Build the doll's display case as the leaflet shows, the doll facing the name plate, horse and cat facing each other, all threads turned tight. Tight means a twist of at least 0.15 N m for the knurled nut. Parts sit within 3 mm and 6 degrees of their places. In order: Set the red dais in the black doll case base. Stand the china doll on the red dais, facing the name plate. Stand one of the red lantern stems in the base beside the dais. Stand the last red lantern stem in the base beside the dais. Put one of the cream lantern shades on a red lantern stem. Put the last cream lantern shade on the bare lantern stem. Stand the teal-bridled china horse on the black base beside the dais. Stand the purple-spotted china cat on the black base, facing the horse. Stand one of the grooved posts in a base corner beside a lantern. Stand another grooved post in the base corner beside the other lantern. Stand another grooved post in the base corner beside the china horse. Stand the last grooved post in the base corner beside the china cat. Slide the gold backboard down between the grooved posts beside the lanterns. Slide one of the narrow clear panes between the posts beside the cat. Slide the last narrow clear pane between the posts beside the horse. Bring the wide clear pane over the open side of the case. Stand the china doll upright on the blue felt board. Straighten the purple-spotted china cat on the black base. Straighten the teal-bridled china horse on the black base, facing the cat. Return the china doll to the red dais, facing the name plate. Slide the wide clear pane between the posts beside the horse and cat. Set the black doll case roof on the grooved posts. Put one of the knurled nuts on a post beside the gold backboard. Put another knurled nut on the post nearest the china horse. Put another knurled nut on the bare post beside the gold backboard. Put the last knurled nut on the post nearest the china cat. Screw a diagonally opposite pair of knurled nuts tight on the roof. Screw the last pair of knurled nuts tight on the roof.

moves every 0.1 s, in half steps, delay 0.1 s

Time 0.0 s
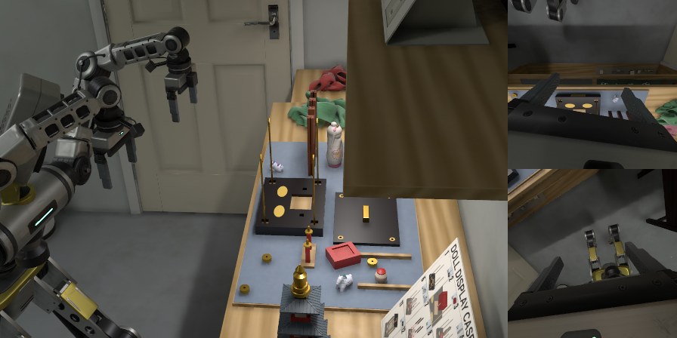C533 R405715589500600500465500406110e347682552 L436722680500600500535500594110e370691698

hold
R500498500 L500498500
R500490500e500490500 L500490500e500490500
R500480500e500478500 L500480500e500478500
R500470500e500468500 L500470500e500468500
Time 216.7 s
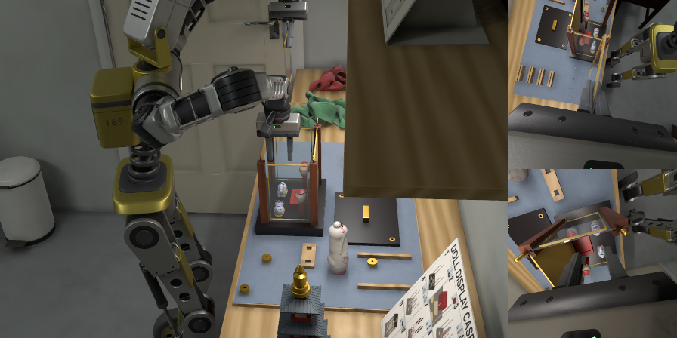C533 R502742636500600502401500515040e484655573 L513695724492584447401499514003e450661777

R492604499472496504500e557568567
R496600497480498503500e546584543
R499586496e529572525
R500568498e517560508
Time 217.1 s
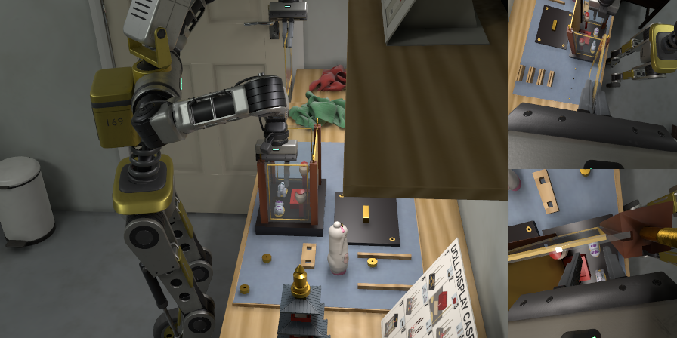C533 R500764636497598480401500512039e496669588 L513695724492584447401499514003e450662777

R500538500500498500500e508536501
R500512500
hold
hold
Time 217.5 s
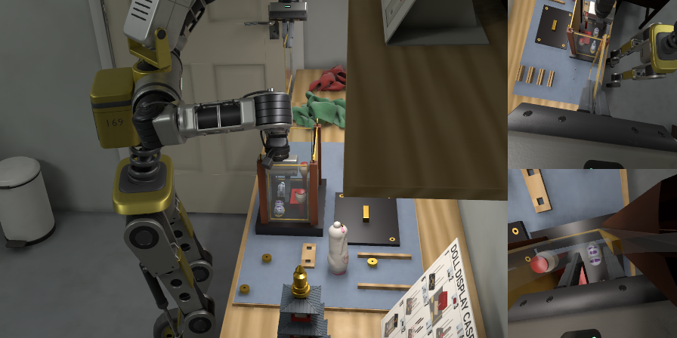C533 R500774636497598479401500512039e499678589 L513695724492584447401499514003e450662777

R500516500
R500534500e506534499
R500540500e505548493
R500536500
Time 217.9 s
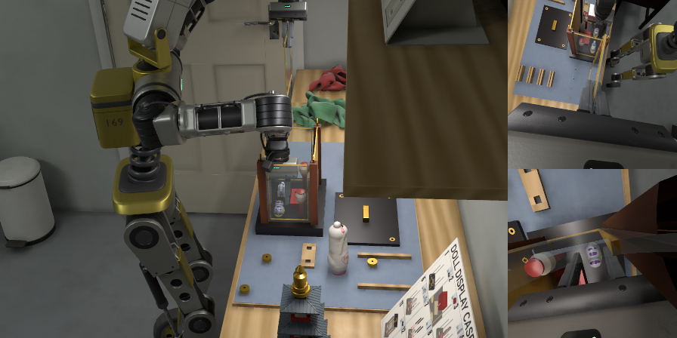C533 R500778636497598479401500511039e499681589 L513695724492584447401500514003e450661777

R500522500
hold
hold
R500500500500502498496
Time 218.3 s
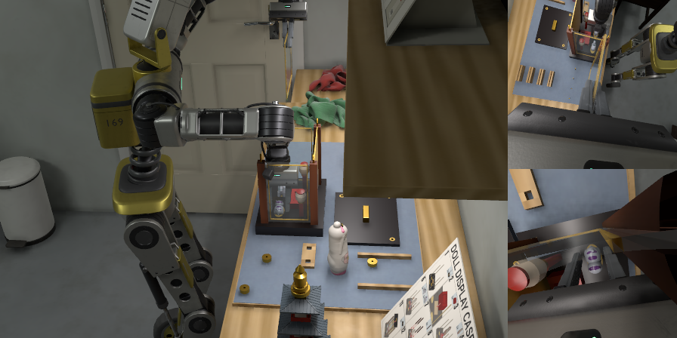C533 R500783636497598479401500512039e500686589 L513695724492584447401499514003e450662777

hold
R500500500500500500496
hold
R500498500500500500496
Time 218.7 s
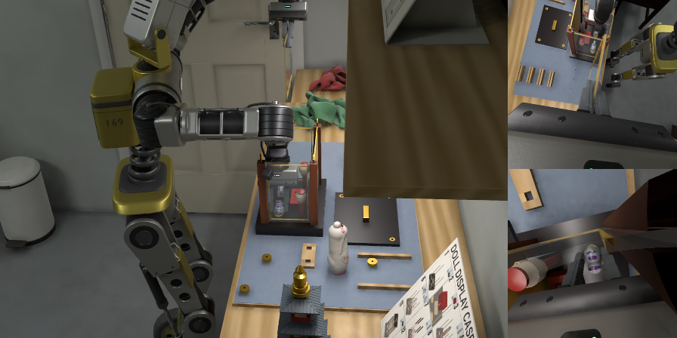C533 R500783636498598479401500512031e500686590 L513695724492584447401499514003e450662777

hold
R500500500500500500496
hold
hold
hold
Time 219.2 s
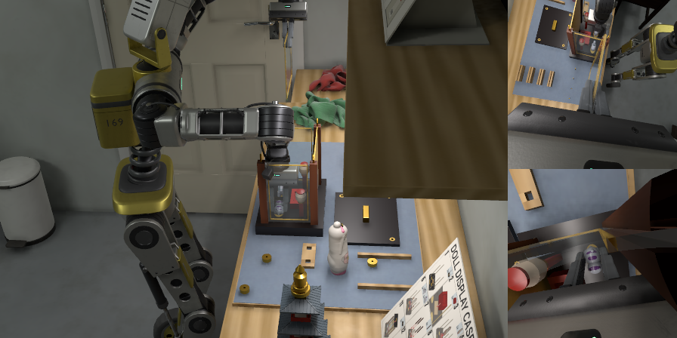C533 R500783636498598479401500512027e500686590 L513695724492584447401499514003e450662777

R500494502500502500500
R501488506
R501490504500502500500
hold
hold
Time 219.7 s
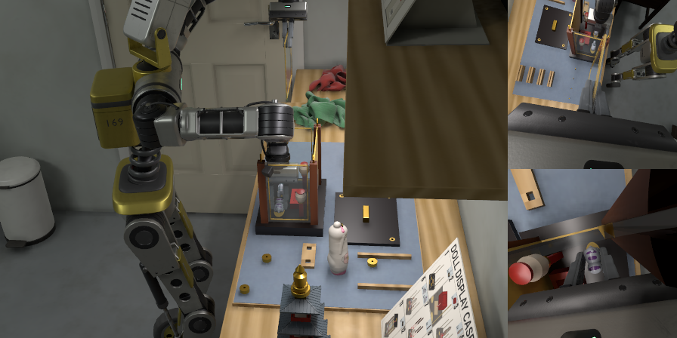C533 R500781637497598479401500514027e500685590 L513695724492584447401499514003e450662777

R500508500
R500514500
hold
hold
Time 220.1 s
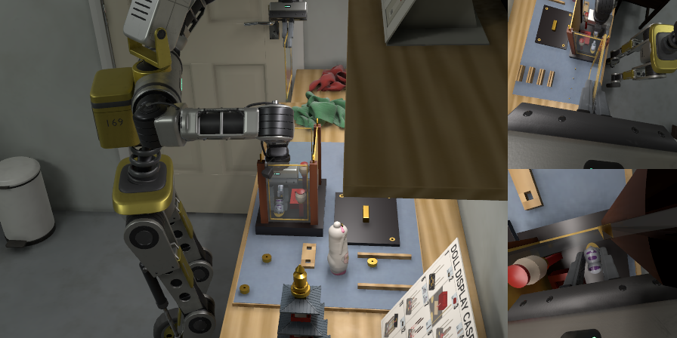C533 R500783637497598479401500514027e500686590 L513695724492584447401499514003e450662777

hold
R498500500500500500511
hold
R500500500
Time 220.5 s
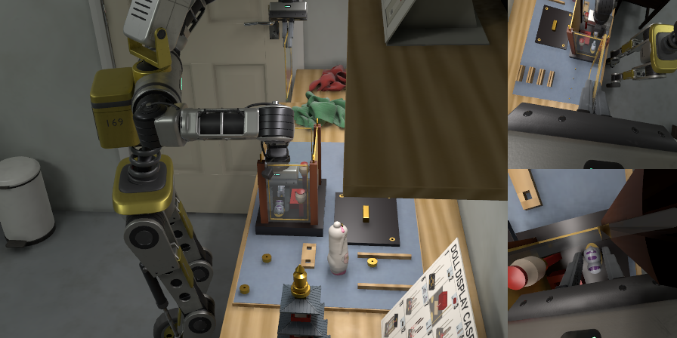C533 R500783637497598479401500514038e500686590 L513695724492584447401499514003e450662777

hold
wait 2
R500466500
R500430500
R500410500
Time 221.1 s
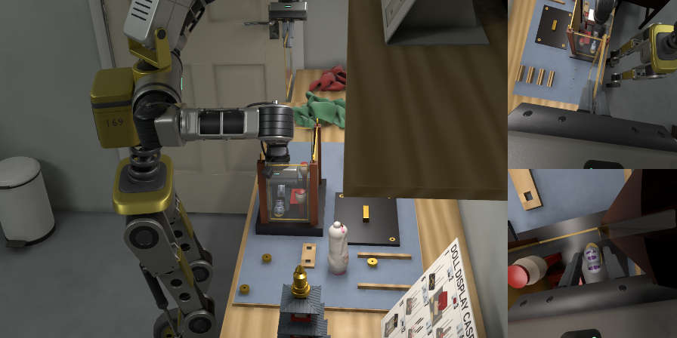C533 R500778637497598479401500514038e499682588 L513695724492584447401499514003e450662777

R500406500500496500500
R500422502500484500500
R501444506498474500500
R503462508496468501500
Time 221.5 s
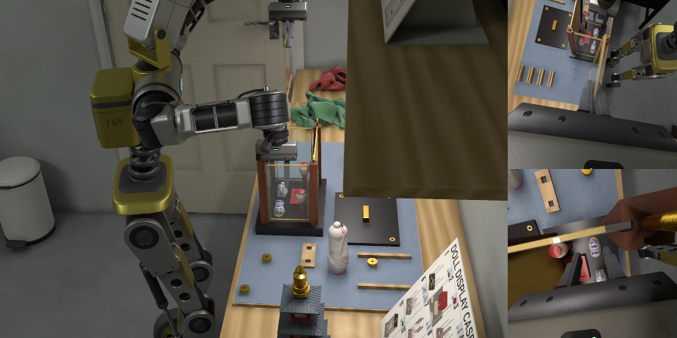C533 R500761637499598480400501508038e497673584 L513695724492584447401499514003e450662777

R503474510498466500500e497478510
R503480510498464500500
R503484510498462500500
R503488512498462500500
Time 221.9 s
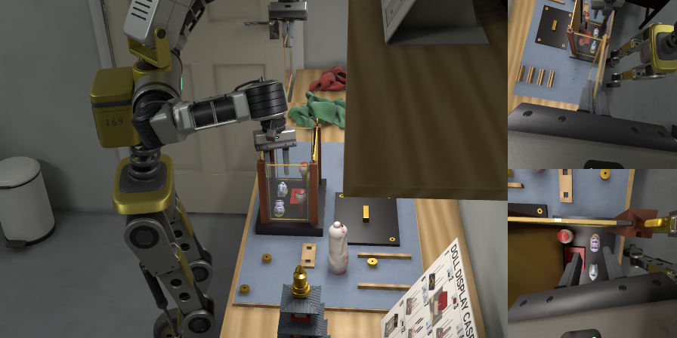C533 R501754639504597478402500482038e496669586 L513695724492584447401499514003e450661777

R503490512498462498500
R502490512498464498500
R502492512498464500500
R503494512498462500500
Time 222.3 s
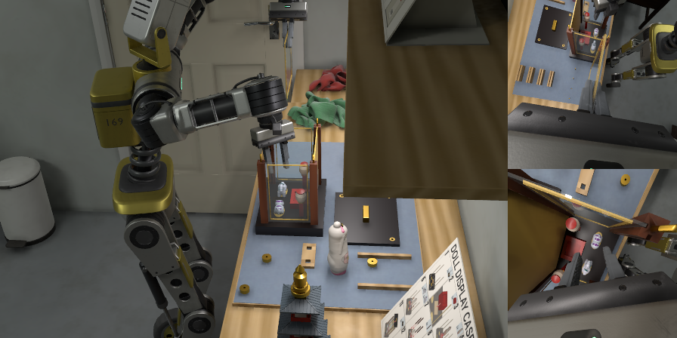C533 R501751642511597479411501455038e496667588 L513695724492584447401499514003e450661777

R503494512500462498500
R502494512500464498500
R502496512498464498500
R502496514500464498500
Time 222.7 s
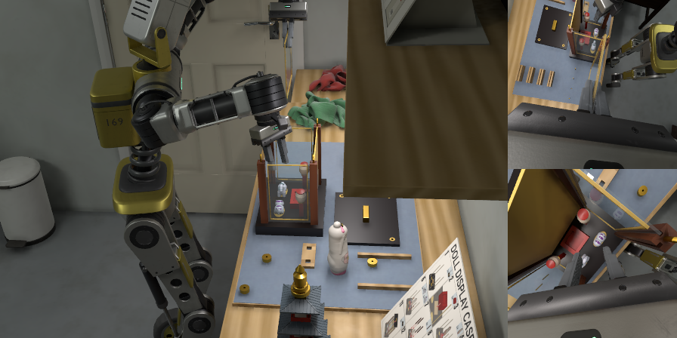C533 R502750644518597482427500431038e496667589 L513695724492584447401499514003e450661777

R502496516500464500500e497490506
R502498516500462500500e497492504
R502498514500462498500
R502498514500464498500
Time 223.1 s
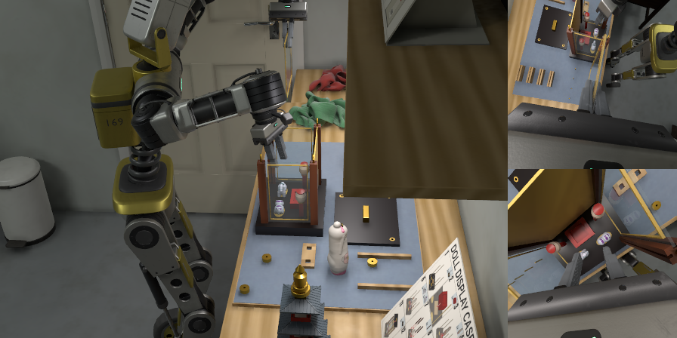C533 R502749648523597487450500413038e495665590 L513695724492584447401499514003e450662777

R502498516500464500500
R500498516500464500500
R502500516500464498500
R502500516500462500500
